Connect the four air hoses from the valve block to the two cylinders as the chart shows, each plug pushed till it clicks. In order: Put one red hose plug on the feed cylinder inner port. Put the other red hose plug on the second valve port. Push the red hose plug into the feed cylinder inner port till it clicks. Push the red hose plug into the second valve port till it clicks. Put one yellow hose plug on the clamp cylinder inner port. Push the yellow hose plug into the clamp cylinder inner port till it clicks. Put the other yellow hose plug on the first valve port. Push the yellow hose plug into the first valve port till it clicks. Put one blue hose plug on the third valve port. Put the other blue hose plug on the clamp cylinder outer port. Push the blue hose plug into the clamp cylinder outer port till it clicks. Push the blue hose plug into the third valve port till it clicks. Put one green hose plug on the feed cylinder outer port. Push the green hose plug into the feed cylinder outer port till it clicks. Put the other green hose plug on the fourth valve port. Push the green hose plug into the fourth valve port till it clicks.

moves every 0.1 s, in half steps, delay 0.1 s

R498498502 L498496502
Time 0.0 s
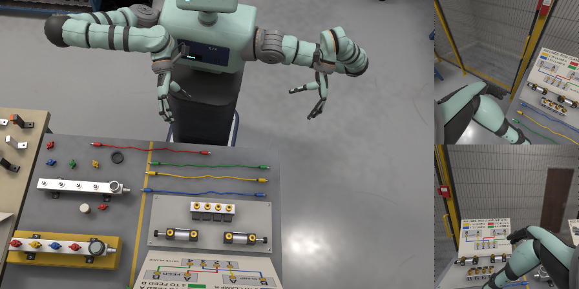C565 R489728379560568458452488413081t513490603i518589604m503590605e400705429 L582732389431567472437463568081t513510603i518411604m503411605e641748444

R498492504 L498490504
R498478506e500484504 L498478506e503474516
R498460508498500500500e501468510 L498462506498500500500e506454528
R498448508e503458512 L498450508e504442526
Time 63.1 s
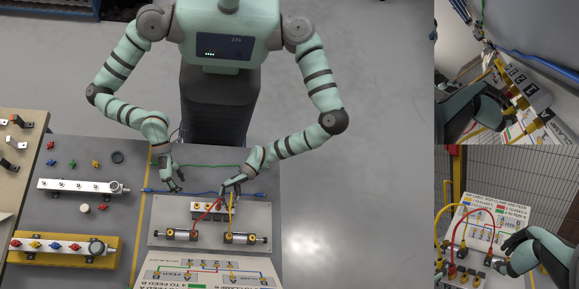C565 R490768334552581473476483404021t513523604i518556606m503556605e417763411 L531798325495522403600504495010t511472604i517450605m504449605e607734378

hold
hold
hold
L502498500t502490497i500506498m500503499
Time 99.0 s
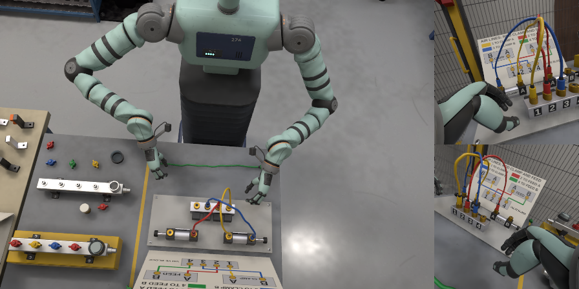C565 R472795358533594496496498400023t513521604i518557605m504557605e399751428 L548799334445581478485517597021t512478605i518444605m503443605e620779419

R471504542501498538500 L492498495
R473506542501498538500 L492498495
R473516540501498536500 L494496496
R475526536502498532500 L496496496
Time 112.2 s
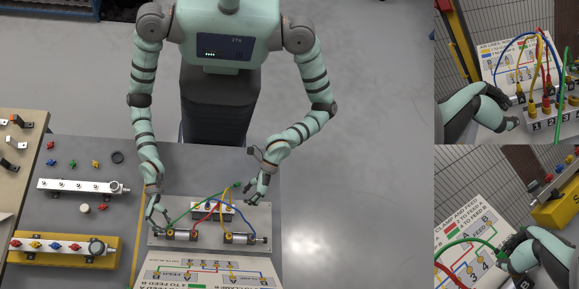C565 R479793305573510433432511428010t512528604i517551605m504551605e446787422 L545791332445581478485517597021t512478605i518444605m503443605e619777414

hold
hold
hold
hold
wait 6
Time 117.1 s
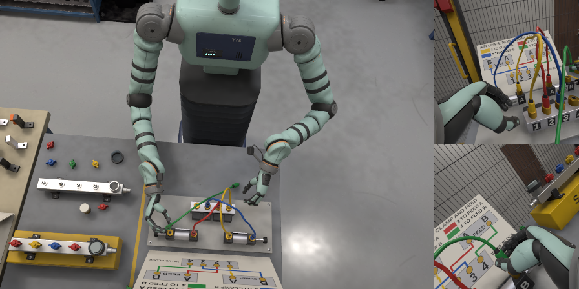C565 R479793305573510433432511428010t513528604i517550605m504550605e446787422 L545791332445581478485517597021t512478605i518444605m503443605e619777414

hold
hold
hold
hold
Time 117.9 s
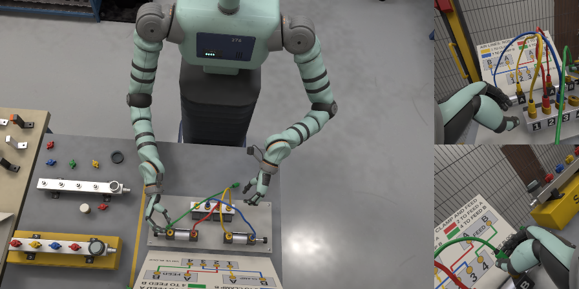C565 R479793305573510433432511428010t512527604i517550605m504550605e446787422 L545791332445581478485517597021t512478605i518444605m503443605e619777414

hold
hold
hold
hold
hold
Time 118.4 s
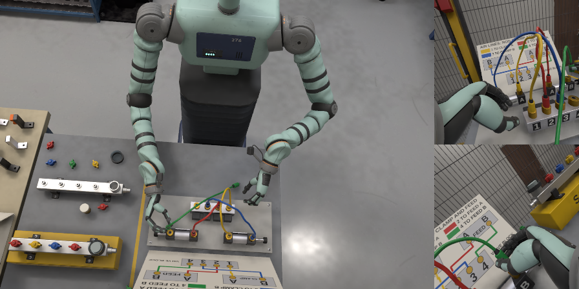C565 R479793305573510433432511428010t512527604i517550605m504550605e446787422 L545791332445581478485517597021t512478605i518444605m503443605e619777414

hold
hold
hold
hold
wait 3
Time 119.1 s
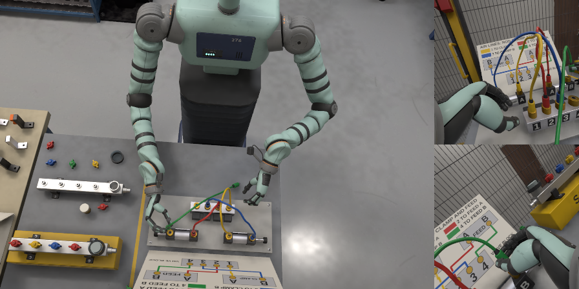C565 R479793305573510433432511428010t512527604i517550605m504550605e446787422 L545791332445581478485517597021t512478605i518444605m503443605e619777414

hold
hold
hold
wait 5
R502498496492500497500 L482496505
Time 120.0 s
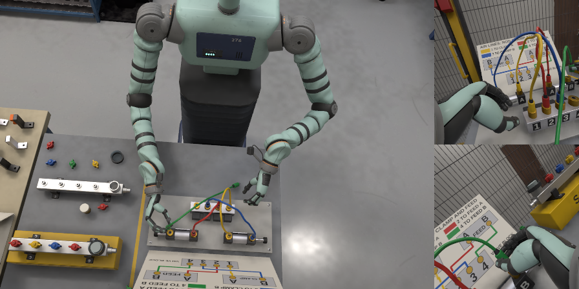C565 R479793305573510433432511428010t512527604i517550605m504550605e446787422 L545791332445581478485517597021t512478605i518444605m503443605e619777414

R505502492486500497500 L465496508
R505502492484500497500 L465498508
R502500494486500499500 L473498508
R502500498 L486496505
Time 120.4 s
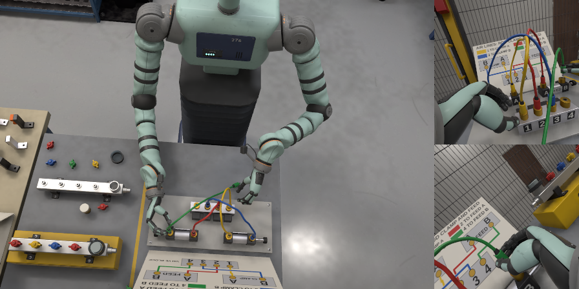C565 R480794303574502432432505426010t512527604i517550605m504550605e451788421 L538792333445581478485517597021t512478605i518444605m503443605e613779413

L496496504500500500500
R502496502
L500496502
hold
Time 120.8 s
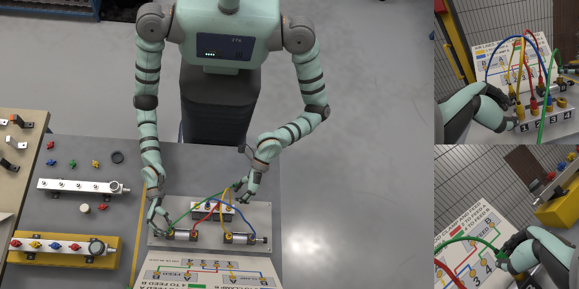C565 R480794302574502432432504426010t512527604i517550605m504550605e452788421 L538791333445581478485516597021t512478605i518444605m503443605e613780413

hold
hold
hold
hold
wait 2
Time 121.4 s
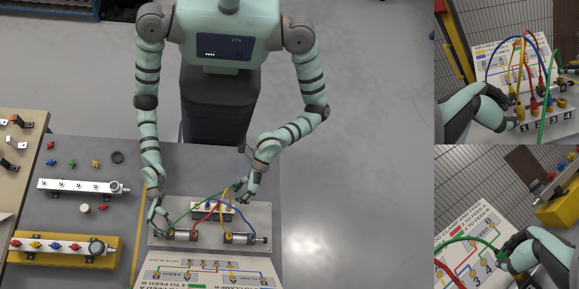C565 R480794302574502432432504426010t512527604i517550605m504550605e452788421 L538791333445581478485516597021t512478605i518444605m503443605e613780413

R500498502500500498500
R500500502
R500502502
R500504502
R500506502
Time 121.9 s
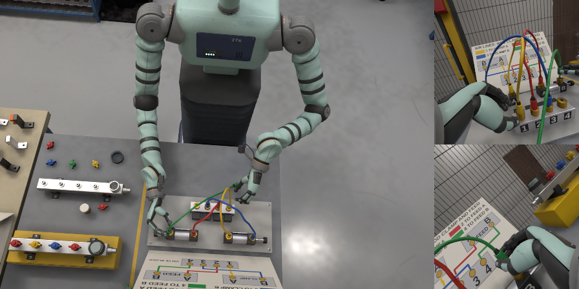C565 R480795302574501432432505426010t512527604i517550605m504550605e453788421 L538791333445581478485516597021t512478605i518444605m503443605e613780413

R500508502
hold
R500498504
R500498504
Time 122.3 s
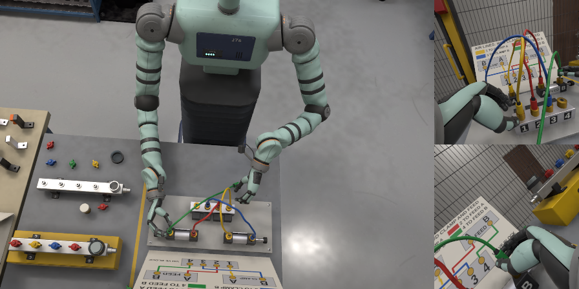C565 R480796302574501432432505426010t512528604i517550605m504551605e453788421 L538791333445581478485516597021t512478605i518444605m503443605e613780413

R500498502
hold
hold
R500498502
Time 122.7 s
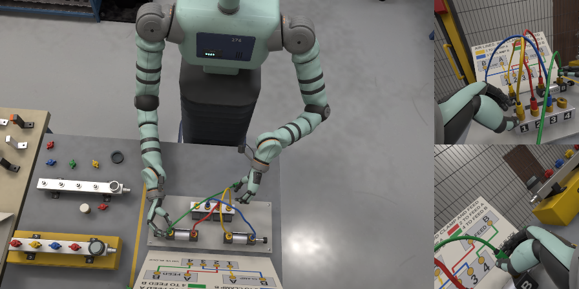C565 R480796302574501432432505426010t512528604i517550605m504551605e453788421 L538791333445581478485516597021t512478605i518444605m503443605e613780413

R500500502
R500504502
R500506502
R500508502
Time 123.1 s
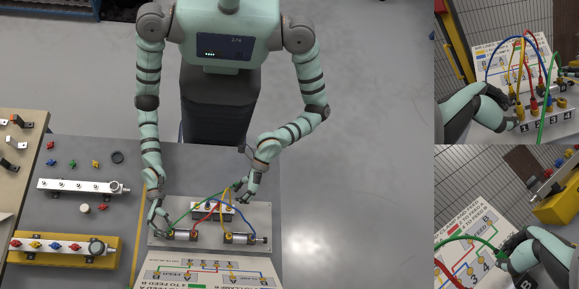C565 R480797302574501432432505426010t512528604i517550605m504551605e453788421 L538791333445581478485517597021t512478605i518444605m503443605e613780413

hold
hold
hold
hold
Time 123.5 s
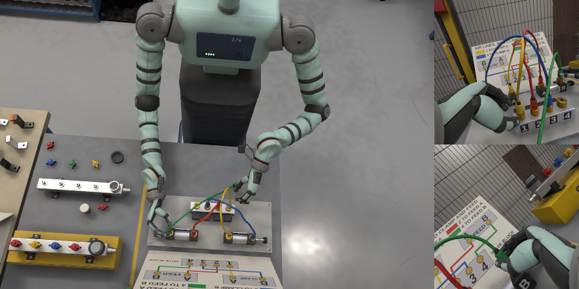C565 R480798302574501432432505426010t513528604i517550605m504551605e454788421 L538791333445581478485516597021t512478605i518444605m503443605e613780413

hold
Rt501517494i500491497m500493497
R502498502t500506498i500497499m500497499
Rt500499500i500501500m500501500
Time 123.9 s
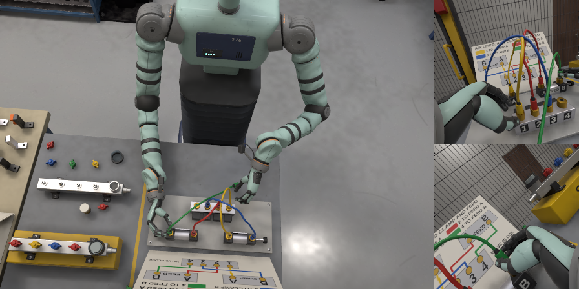C565 R480798302574501432432505427011t513527604i517551605m504551605e454788421 L538791333445581478485516597021t512478605i518444605m503443605e613780413

R500494502t500499500m500501500
R500486504507500509500t500498500i500502500m500502500
R500478504517500517500t500498500i500502500m500502500
R500476504521500522500t500498500i500503500m500503500e451484490
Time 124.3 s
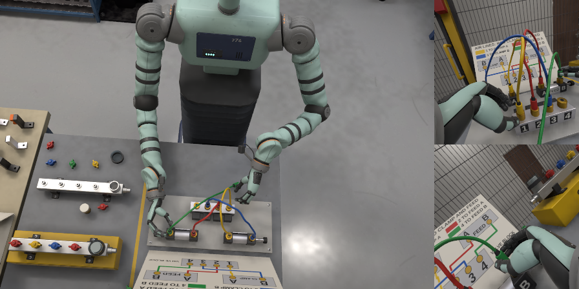C565 R480796302573510433432505427016t512525605i517553605m504553605e450787421 L538791333445581478485516597021t512478605i518444605m503443605e613780413

R500478504519500521500i500501500
R500486504511500513500
R502492502
Ri500501500
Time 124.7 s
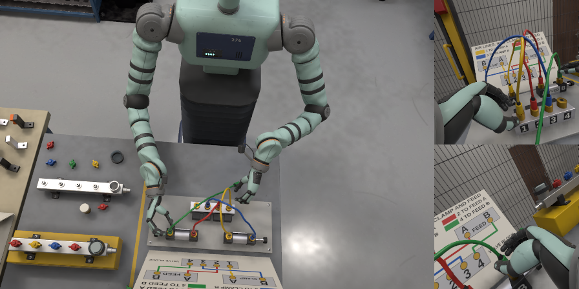C565 R480794303571523434431505428019t512523605i517554605m504555605e444785419 L538791333445581478485516597021t512478605i518444605m503443605e613780413

hold
Rt500504500i500498500m500497500
R500496502502498502500t501506500i500496500m500495500
R502498502m500495500
Rt500505500i500496500m500495500
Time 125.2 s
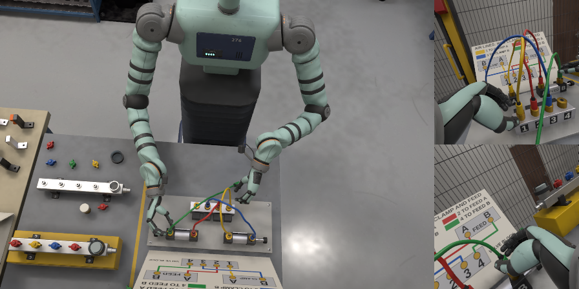C565 R480794303572525435432505427013t513527605i517552605m504552606e443784419 L538791333445581478485516597021t512478605i518444605m503443605e613780413

Rt500500499i500496501m500499500
Ri500496500
Ri500495500
Ri500493499
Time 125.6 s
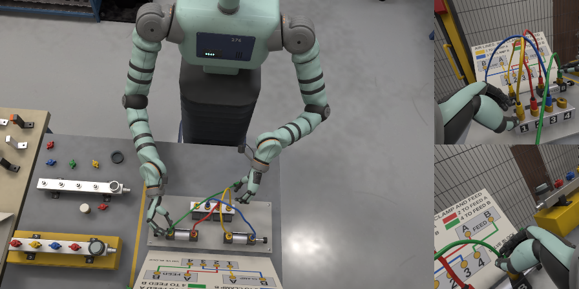C565 R480794303572525435432505427010t513527604i517548606m504552606e443784419 L538791333445581478485516597021t512478605i518444605m503443605e613780413

Rt500505499i500496499m500497499
R498498502t501511497i500493497m500495498
R496500502t501517495i499490495m500493497
R498506500
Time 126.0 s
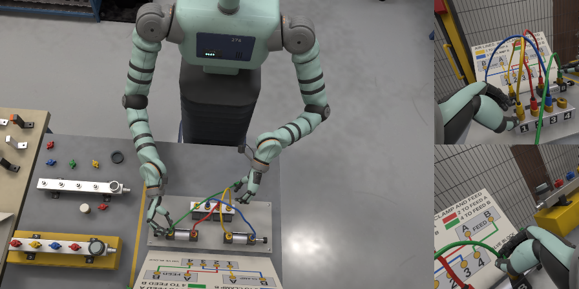C565 R480794303572525435432505427008t514528604i518545605m504550605e443784419 L538791333445581478485516597021t512478605i518444605m503443605e613780413

R500510500
R498514502
R498518502
R500522500
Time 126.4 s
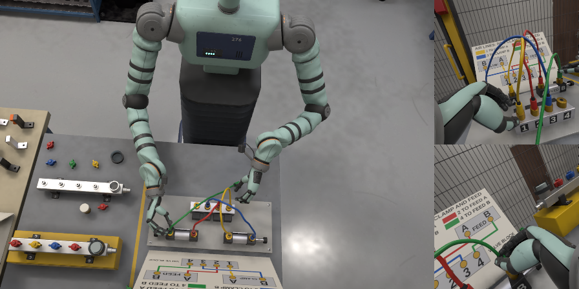C565 R480795303572524435432504427007t515528604i517545605m504550605e443784419 L538791333445581478485517597021t512478605i518444605m503443605e613779413

R500524500
hold
hold
hold
